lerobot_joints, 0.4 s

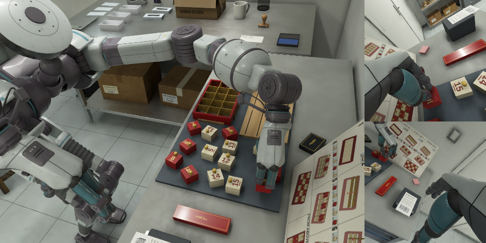R joints 140 81 -63 119 -91 95 -142, 591 -416 284, -1 0 -100, 100 0 -1, 119, tips 21 -14 152, 30 130 154, 6 130 155. L joints 135 13 -92 55 120 -66 -42, 923 -96 92, 0 1 -100, -19 98 1, 0, tips 21 -48 153, 34 -66 154, 9 -68 154. Torso joints 268. Base. Camera 957 -644 765, -33 69 -65, 93 36 -9
{"right_j1.pos": 140.2, "right_j2.pos": 80.8, "right_j3.pos": -63.3, "right_j4.pos": 119.5, "right_j5.pos": -91.1, "right_j6.pos": 95.3, "right_j7.pos": -142.1, "right_grip.pos": 100, "right_thumb_x.pos": 21.3, "right_thumb_y.pos": -13.6, "right_thumb_z.pos": 151.9, "right_index_x.pos": 29.9, "right_index_y.pos": 129.6, "right_index_z.pos": 153.6, "right_middle_x.pos": 5.8, "right_middle_y.pos": 130.3, "right_middle_z.pos": 154.5, "left_j1.pos": 134.5, "left_j2.pos": 13.3, "left_j3.pos": -91.7, "left_j4.pos": 55.0, "left_j5.pos": 119.5, "left_j6.pos": -65.9, "left_j7.pos": -41.6, "left_grip.pos": 0, "left_thumb_x.pos": 21.2, "left_thumb_y.pos": -47.9, "left_thumb_z.pos": 153.2, "left_index_x.pos": 34.0, "left_index_y.pos": -66.1, "left_index_z.pos": 154.3, "left_middle_x.pos": 9.2, "left_middle_y.pos": -68.1, "left_middle_z.pos": 154.0, "t1.pos": 267.7, "forward.pos": 0.0, "left.pos": 0.0, "turn_left.pos": 0.0}

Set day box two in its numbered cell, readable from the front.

{"right_j1.pos": 140.1, "right_j2.pos": 80.8, "right_j3.pos": -63.4, "right_j4.pos": 119.6, "right_j5.pos": -91.2, "right_j6.pos": 95.2, "right_j7.pos": -142.1, "right_grip.pos": 100, "right_thumb_x.pos": 21.2, "right_thumb_y.pos": -13.5, "right_thumb_z.pos": 151.9, "right_index_x.pos": 30.0, "right_index_y.pos": 129.5, "right_index_z.pos": 153.6, "right_middle_x.pos": 5.7, "right_middle_y.pos": 130.2, "right_middle_z.pos": 154.5, "left_j1.pos": 139.1, "left_j2.pos": 24.4, "left_j3.pos": -95.4, "left_j4.pos": 71.0, "left_j5.pos": 115.3, "left_j6.pos": -59.6, "left_j7.pos": -24.2, "left_grip.pos": 0, "left_thumb_x.pos": 22.2, "left_thumb_y.pos": -56.1, "left_thumb_z.pos": 150.4, "left_index_x.pos": 32.9, "left_index_y.pos": -62.5, "left_index_z.pos": 153.0, "left_middle_x.pos": 8.9, "left_middle_y.pos": -64.3, "left_middle_z.pos": 152.4, "t1.pos": 268.9, "forward.pos": 0.0, "left.pos": 0.1, "turn_left.pos": 0.0}
